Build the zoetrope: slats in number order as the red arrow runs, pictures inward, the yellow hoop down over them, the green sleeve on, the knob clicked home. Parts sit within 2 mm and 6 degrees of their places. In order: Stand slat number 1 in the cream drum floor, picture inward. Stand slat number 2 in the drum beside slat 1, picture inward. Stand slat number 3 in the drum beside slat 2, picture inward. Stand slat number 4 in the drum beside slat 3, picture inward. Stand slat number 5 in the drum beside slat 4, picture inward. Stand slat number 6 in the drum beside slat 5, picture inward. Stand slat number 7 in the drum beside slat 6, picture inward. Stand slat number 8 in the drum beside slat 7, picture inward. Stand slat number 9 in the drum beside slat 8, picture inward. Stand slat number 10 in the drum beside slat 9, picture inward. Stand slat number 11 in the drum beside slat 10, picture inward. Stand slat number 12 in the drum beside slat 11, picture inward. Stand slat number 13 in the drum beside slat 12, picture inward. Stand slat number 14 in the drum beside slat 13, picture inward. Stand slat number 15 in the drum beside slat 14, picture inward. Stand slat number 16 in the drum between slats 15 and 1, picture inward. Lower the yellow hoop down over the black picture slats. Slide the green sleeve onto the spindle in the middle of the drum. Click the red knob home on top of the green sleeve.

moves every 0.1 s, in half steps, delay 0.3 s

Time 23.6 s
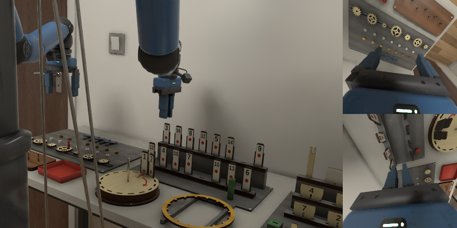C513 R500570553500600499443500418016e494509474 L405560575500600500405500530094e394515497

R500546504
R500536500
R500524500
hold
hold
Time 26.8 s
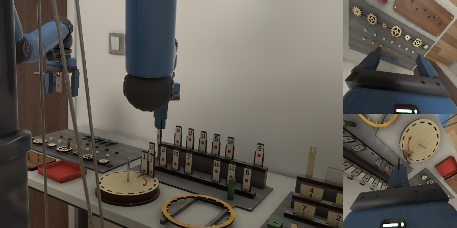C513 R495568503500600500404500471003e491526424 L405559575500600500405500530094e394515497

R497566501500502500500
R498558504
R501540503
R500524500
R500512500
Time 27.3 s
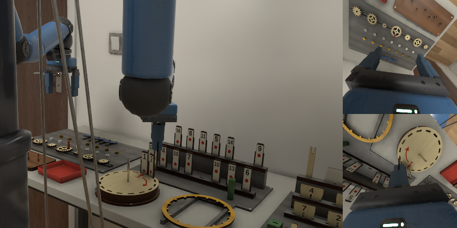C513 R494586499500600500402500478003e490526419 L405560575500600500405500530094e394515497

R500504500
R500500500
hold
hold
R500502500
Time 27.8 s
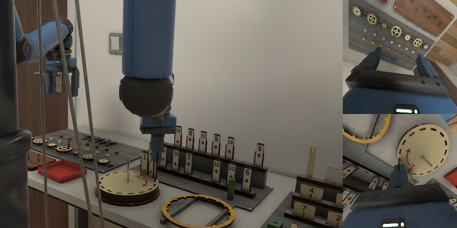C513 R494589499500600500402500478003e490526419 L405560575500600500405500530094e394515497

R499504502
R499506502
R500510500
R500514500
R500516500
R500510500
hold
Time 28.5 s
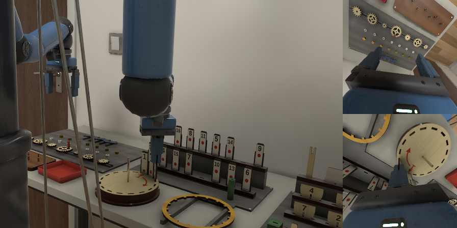C513 R494591499500600500402500478003e490526419 L405560575500600500405500530094e394515497

hold
hold
R500500500500500500513
hold
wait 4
R500494500
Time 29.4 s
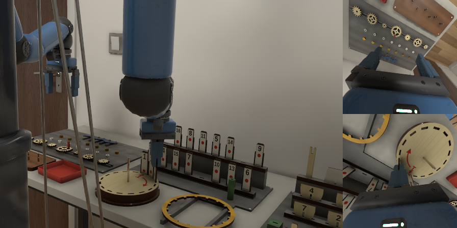C513 R494593499500600500402500478008e490526420 L405560575500600500405500530094e394515497

R500488500
R500474500
R500458500
R499448506500494500500
R501442518500488500500
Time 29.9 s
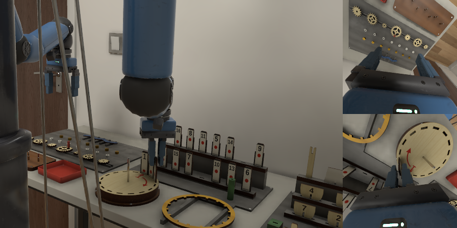C513 R494591499500600500402500478016e490526419 L405560575500600500405500530094e394515497

R505446537500476500500
R510458557500464500500
R512474577500452500500
R514490593500440500500
R515508596500438500500
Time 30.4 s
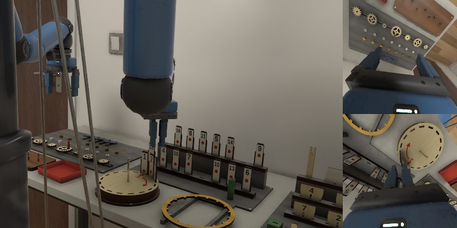C513 R495577505500600501406500465016e491526428 L405559575500600500405500530094e394515497

R512526586500446500500
R510542568500458500500
R507556544501470498500
R504562526503482499500
R502560510
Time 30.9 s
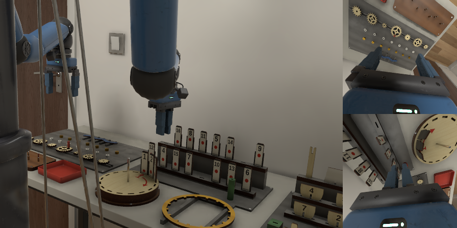C513 R498579529500600499436499423016e493521451 L405560575500600500405500530094e394515497

R500548500
R500530500500500500500
R500516500
hold
hold
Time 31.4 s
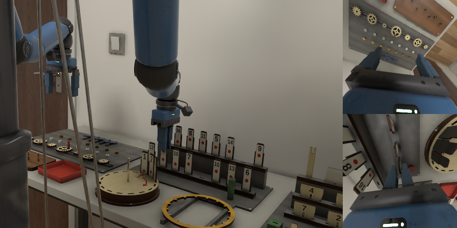C513 R499594534500600500446500416016e493519456 L405560575500600500405500530094e394515497

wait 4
R501498498
hold
hold
hold
R498500499500500500484
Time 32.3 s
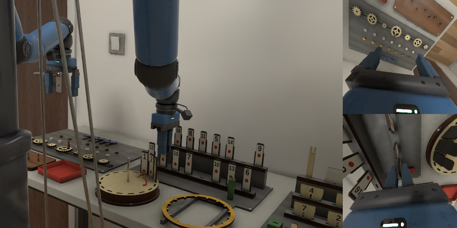C513 R499595534500600500446500416016e493519456 L405560575500600500405500530094e394515497

hold
R500500500
hold
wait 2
R500494500
R500486500
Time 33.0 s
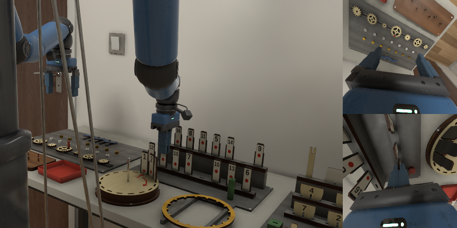C513 R499595534500600500446500416003e493519456 L405560575500600500405500530094e394515497

R499474497
R498458495500502500500
R498438484500512500500
R497422468500524500500
R494420445500540500500
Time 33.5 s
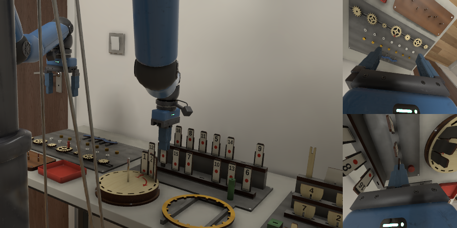C513 R499589534500600500445500416003e493520455 L405560575500600500405500530094e394515497

R490428423500556500500
R489442406498570499500
R487460390497582501500
R488478388499584502500
R488496399499578502500
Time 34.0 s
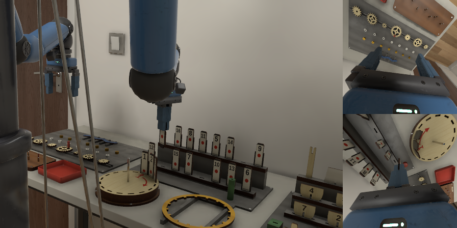C513 R497570517501600501415501447003e492525438 L405560575500600500405500530094e394515497

R489516416497564501500
R492534438498546499500
R497550462500530500500
R498564484500516500500
R499568497500506500500
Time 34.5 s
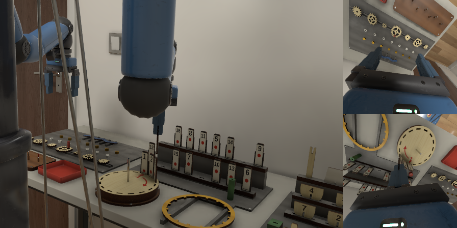C513 R494570492500600500400500510003e490526414 L405559575500600500405500530094e394515497

R501562503
R501548503
R499530502
R500516500
R500506500
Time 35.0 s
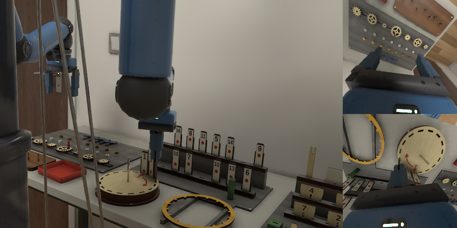C513 R494588490500600500401500517003e490526411 L405560575500600500405500530094e394515497

hold
hold
R500502500
R501506503
R501508503
R500510500
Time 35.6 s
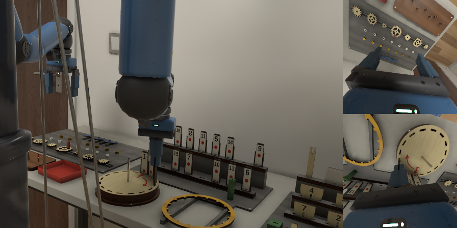C513 R494589491500600500401500517003e490526411 L405560575500600500405500530094e394515497

R500514500
R500516500
R500508500
R500502500
hold
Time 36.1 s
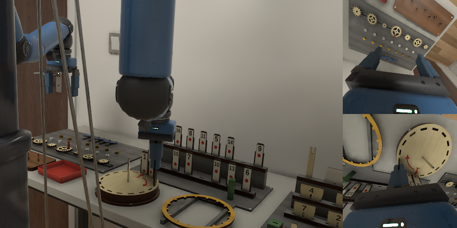C513 R494593491500600500401500517003e490526411 L405560575500600500405500530094e394515497

hold
R500502500500500500513
hold
hold
hold
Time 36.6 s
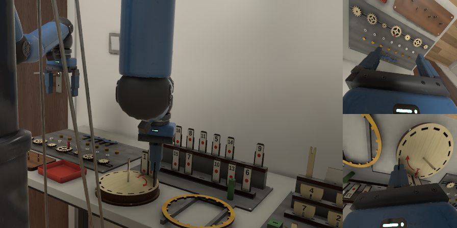C513 R494593491500600500401500517003e490526412 L405560575500600500405500530094e394515497

R500500500
hold
R499494497
R499486497
R500472500
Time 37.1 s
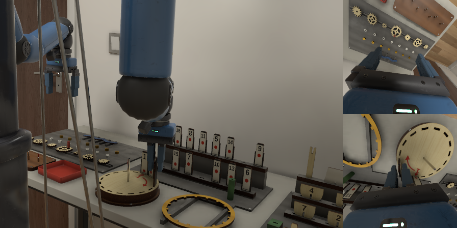C513 R494593491500600500401500517016e490526412 L405560575500600500405500530094e394515497

R501456503
R508440508500494500500
R519428517500486500500
R535428531500476500500
R551438544498464499500
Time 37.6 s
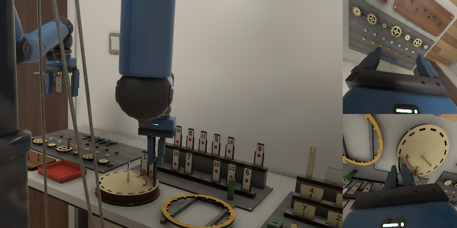C513 R495584491500600501401500515016e490526411 L405560575500600500405500530094e394515497

R566456558498454499500
R579474570500444500500
R586488577500438500500
R588496578500436500500
R587498575501436498500
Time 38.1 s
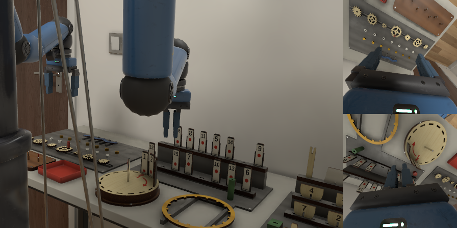C513 R508570503500600500401500484016e492526428 L405559575500600500405500530094e394515497

R585498575501438498500
R578502567501446498500
R563510556501454498500
R547522542501464498500
R530534526501478498500
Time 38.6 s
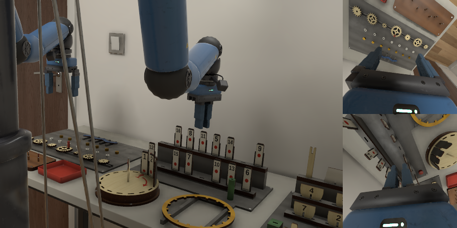C513 R532569524499600500427499432016e504520452 L405560575500600500405500530094e394515497

R516542514501488498500
R505546504
R500540500
R498528499
R498516499
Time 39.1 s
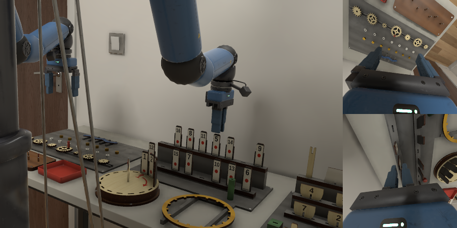C513 R541577532500600499446499416016e508515460 L405560575500600500405500530094e394515497

hold
R500500500
hold
hold
R500500500500500500484
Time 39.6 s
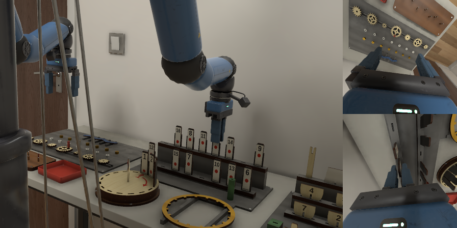C513 R541583532500600500446500416016e508515460 L405560575500600500405500530094e394515497

hold
hold
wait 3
R500494500
R500484500
R497468497500502500500
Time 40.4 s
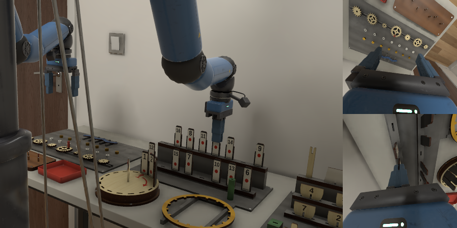C513 R541583532500600500446500416003e508515460 L405560575500600500405500530094e394515497

R494448493500504500500
R483436484500514500500
R468430468500528500500
R450436450500544500500
R431450433499560502500
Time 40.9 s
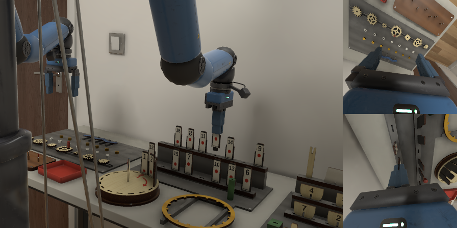C513 R539572531500600500441500419003e507517458 L405560575500600500405500530094e394515497

R418470418499572502500
R410488410499578502500
R407498409499582502500
R407502409499584502500
R410506410499580502500
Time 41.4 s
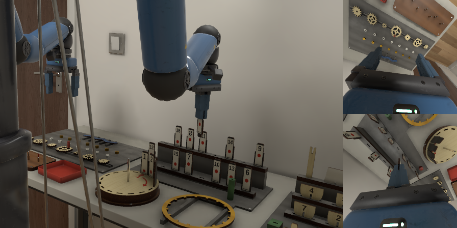C513 R521560512501600501407501464003e496524439 L405560575500600500405500530094e394515497

R413512414499578502500
R424526425498568504500
R440544439498554504500
R459566458499538502500
R477584479500522500500
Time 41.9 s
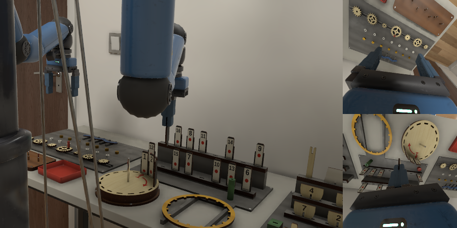C513 R497563489501600500407500536003e490526412 L405560575500600500405500530094e394515497

R490586493500510500500
R498576499
R502558501
R502536501
R500518500
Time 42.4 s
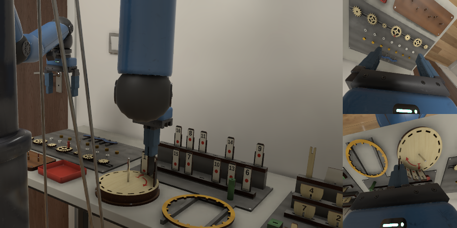C513 R491584483500600500416501553003e490525404 L405560575500600500405500530094e394515497

R500508500
hold
hold
hold
R499502502
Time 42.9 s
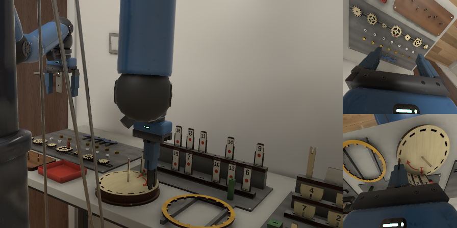C513 R491589483500600500415500553003e490525404 L405560575500600500405500530094e394515497

R501504503
R502506501
R500510500
R500514500
R500516500
R500510500
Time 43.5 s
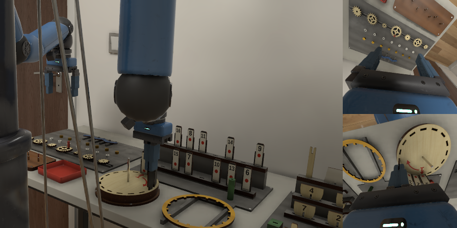C513 R491592484500600500415500553003e490525404 L405560575500600500405500530094e394515497

hold
hold
R500502500500500500513
hold
hold
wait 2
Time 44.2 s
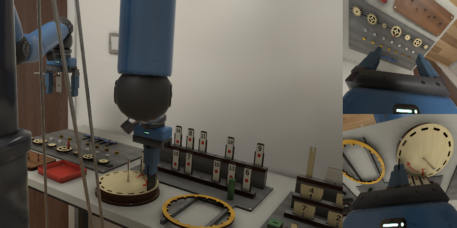C513 R491593484500600500415500553003e490525405 L405560575500600500405500530094e394515497

hold
R499494497
R499484497
R500472500
R502456501
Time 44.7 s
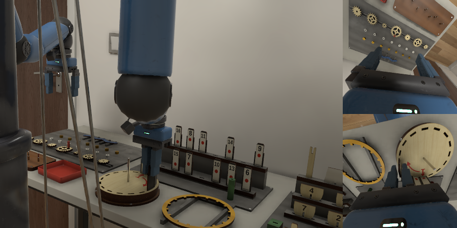C513 R491593484500600500415500553016e490525405 L405560575500600500405500530094e394515497

R510448502500494500500
R524446504500484500500
R547454508500470500500
R569468511500456500500
R588484514500442500500
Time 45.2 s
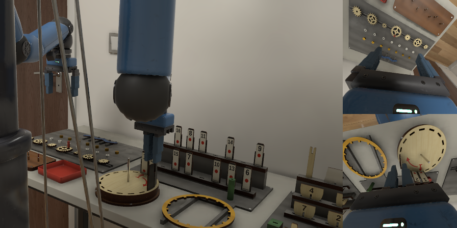C513 R494581484500600500412500548016e489525404 L405560575500600500405500530094e394515497

R604494517500432500500
R614500519499426497500
R620500520499422497500
R622500521501420498500
R625500520501418498500
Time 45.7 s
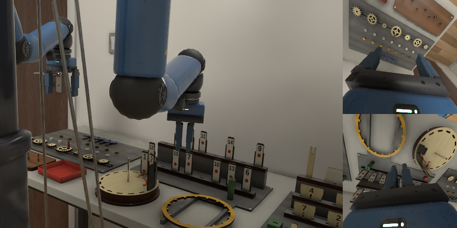C513 R519577488499600500400499494016e488526415 L405560575500600500405500530094e394515497

R616506518499424497500
R604514517499432497500
R584528513501444498500
R561546509501460498500
R536558507501476498500
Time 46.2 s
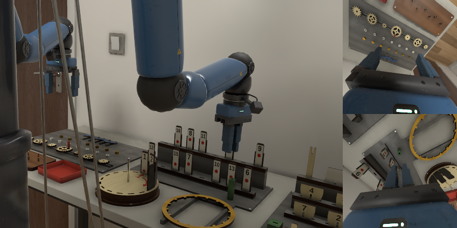C513 R553579494499600500433499426016e500525432 L405560575500600500405500530094e394515497

R518558504501488498500
R504550502
R500536500
R500520500
hold
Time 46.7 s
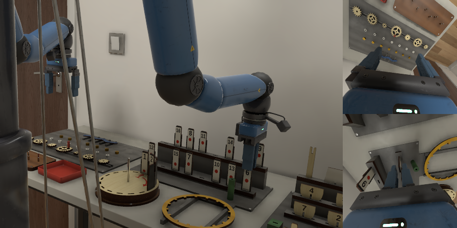C513 R560593495499600500446499416016e506523437 L405560575500600500405500530094e394515497

hold
R498500499
hold
hold
R500500500500500500484
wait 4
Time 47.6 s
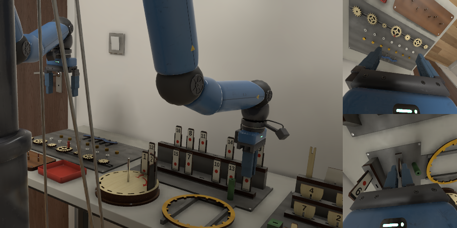C513 R560595495500600500446500416016e506523437 L405560575500600500405500530094e394515497

hold
R500498500
R500492500
R498482499
R496464498500502500500
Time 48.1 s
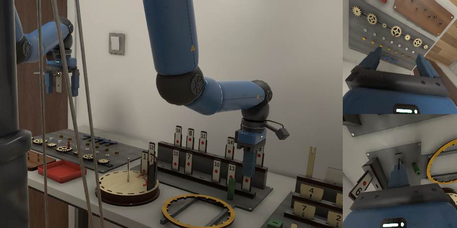C513 R560595495500600500446500416003e506523437 L405560575500600500405500530094e394515497

R492446499500506500500
R474426495500518500500
R455414489500534500500
R431412483500552500500
R409418478499566502500
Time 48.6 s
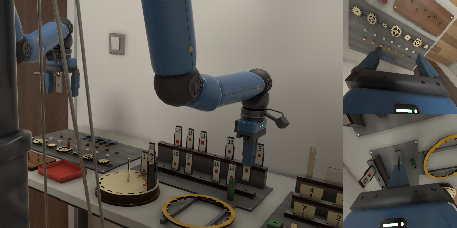C513 R557583494500600500440500420003e503524435 L405560575500600500405500530094e394515497

R393436475499578502500
R385454474499586502500
R386474472499588502500
R389490473501584503500
R393498475501582503500
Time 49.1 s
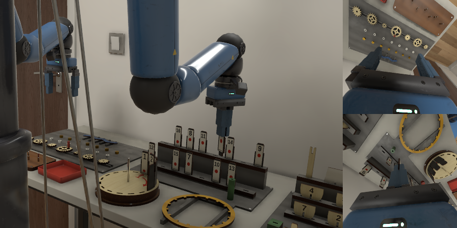C513 R532563489501600500404501472003e492526423 L405560575500600500405500530094e394515497

R395502476500580504500
R395506476500578504500
R397512477499578502500
R407526479499570502500
R427544483501556503500
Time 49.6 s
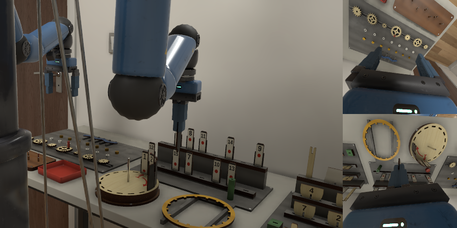C513 R503562482501600500412500547003e487525406 L405560575500600500405500530094e394515497

R450562489501540503500
R472578494499522502500
R490580498500510500500
R500572500
R502554501
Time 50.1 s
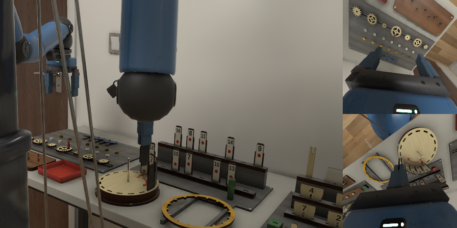C513 R486576478500600500441501581003e492524399 L405559575500600500405500530094e394515497

R500534500
R500520500
hold
R500502500
hold
